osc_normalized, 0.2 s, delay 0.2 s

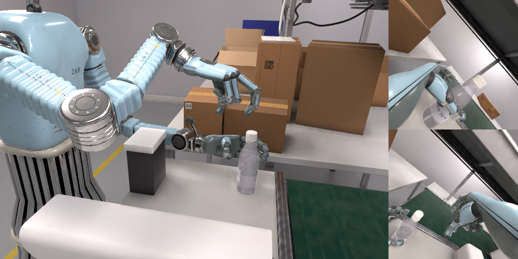R 600 -21 297, 16 -4 -99, 98 -9 16, 58, tips 16 52 128, 25 127 127, 7 127 127, -9 63 71, -21 60 63. L 645 85 118, 48 -88 0, -88 -48 0, 105, tips 16 -28 127, 25 -150 127, 7 -150 127, -11 -150 123, -27 -153 105. Camera 658 -730 542, -20 90 -40, 97 23 2

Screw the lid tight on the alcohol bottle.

[-0.005, 0.003, 0.000, 0.002, -0.004, 0.005, -0.08, 0.000, 0.000, 0.000, 0.000, 0.000, 0.000, 0.000, 0.000, 0.000, 0.000, 0.000, 0.000, 0.000, 0.000, 0.000, -0.085, 0.151, 0.090, 0.000, 0.000, 0.000, -0.94, 0.000, 0.000, 0.000, 0.000, 0.000, 0.000, 0.000, 0.000, 0.000, 0.000, 0.000, 0.000, 0.000, 0.000, 0.000]
